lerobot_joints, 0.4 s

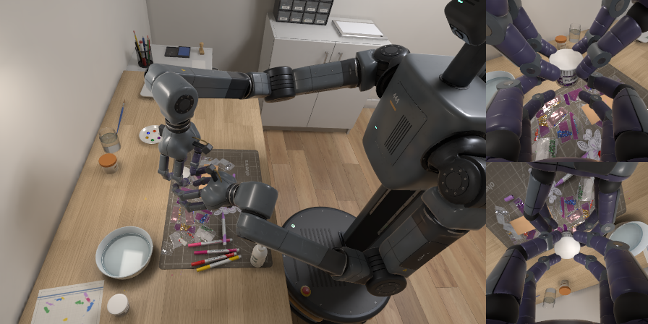R joints 71 5 -46 58 -132 111 153, 708 32 185, 1 0 -100, 45 89 0, 18, tips 23 -17 175, 22 20 175, -22 21 175, -22 -20 175. L joints 6 9 -5 112 -142 61 -117, 695 40 132, 72 -51 -47, -58 -81 0, 43, tips 22 30 176, 22 -32 176, -22 -31 176, -22 32 176. Torso joints 550. Camera 624 567 834, -11 -66 -74, -99 6 10
{"right_j1.pos": 70.8, "right_j2.pos": 5.2, "right_j3.pos": -45.6, "right_j4.pos": 58.0, "right_j5.pos": -131.8, "right_j6.pos": 111.2, "right_j7.pos": 153.3, "right_grip.pos": 12, "right_thumb_x.pos": 23.4, "right_thumb_y.pos": -17.3, "right_thumb_z.pos": 174.8, "right_index_x.pos": 22.1, "right_index_y.pos": 19.9, "right_index_z.pos": 174.7, "right_middle_x.pos": -22.1, "right_middle_y.pos": 21.2, "right_middle_z.pos": 174.9, "right_ring_x.pos": -22.1, "right_ring_y.pos": -20.4, "right_ring_z.pos": 174.6, "left_j1.pos": 6.4, "left_j2.pos": 9.4, "left_j3.pos": -5.1, "left_j4.pos": 111.8, "left_j5.pos": -142.4, "left_j6.pos": 60.6, "left_j7.pos": -117.1, "left_grip.pos": 28, "left_thumb_x.pos": 22.3, "left_thumb_y.pos": 30.0, "left_thumb_z.pos": 176.2, "left_index_x.pos": 22.1, "left_index_y.pos": -31.8, "left_index_z.pos": 176.0, "left_middle_x.pos": -22.1, "left_middle_y.pos": -31.4, "left_middle_z.pos": 175.8, "left_ring_x.pos": -22.1, "left_ring_y.pos": 32.2, "left_ring_z.pos": 175.9, "t1.pos": 549.8}

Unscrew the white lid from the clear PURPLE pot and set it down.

{"right_j1.pos": 70.8, "right_j2.pos": 5.2, "right_j3.pos": -45.6, "right_j4.pos": 58.0, "right_j5.pos": -131.8, "right_j6.pos": 111.2, "right_j7.pos": 153.2, "right_grip.pos": 2, "right_thumb_x.pos": 21.0, "right_thumb_y.pos": 8.9, "right_thumb_z.pos": 161.7, "right_index_x.pos": 24.1, "right_index_y.pos": -19.0, "right_index_z.pos": 153.7, "right_middle_x.pos": -20.1, "right_middle_y.pos": -18.8, "right_middle_z.pos": 153.9, "right_ring_x.pos": -20.1, "right_ring_y.pos": 18.6, "right_ring_z.pos": 154.6, "left_j1.pos": 6.4, "left_j2.pos": 9.4, "left_j3.pos": -5.1, "left_j4.pos": 111.8, "left_j5.pos": -142.4, "left_j6.pos": 60.6, "left_j7.pos": -117.1, "left_grip.pos": 24, "left_thumb_x.pos": 22.3, "left_thumb_y.pos": 27.3, "left_thumb_z.pos": 176.0, "left_index_x.pos": 22.1, "left_index_y.pos": -29.6, "left_index_z.pos": 176.1, "left_middle_x.pos": -22.1, "left_middle_y.pos": -23.9, "left_middle_z.pos": 175.8, "left_ring_x.pos": -22.1, "left_ring_y.pos": 24.7, "left_ring_z.pos": 175.9, "t1.pos": 549.8}
